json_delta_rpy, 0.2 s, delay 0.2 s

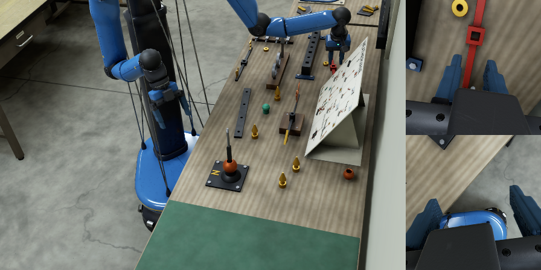R 405 -173 164, 42 6 -91, 3 -100 -5, 94. L 385 612 67, -10 9 -99, 62 78 1, 32. Base. Camera 1598 -684 1214, -67 34 -66, 53 85 -9

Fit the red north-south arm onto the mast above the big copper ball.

{"left": {"position": {"x": -0.3, "y": 0.5, "z": -22.8}}}
